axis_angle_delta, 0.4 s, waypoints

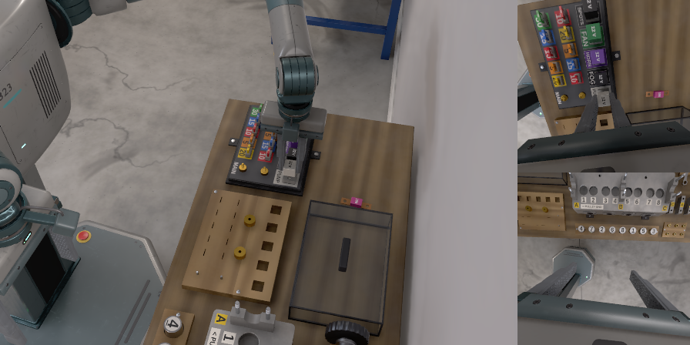R 382 -365 316, 0 0 -100, 0 -100 0, 128. L 590 193 49, 0 -1 -100, 99 11 0, 27. Camera 798 -664 1085, -20 60 -77, 95 32 0

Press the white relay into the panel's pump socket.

right position: 0.0 0.0 0.0; rotation: 0.41 0.79 -0.45 0.1
left position: 0.1 0.1 -0.9; rotation: -0.90 -0.42 0.14 0.1; gripper: 0.0
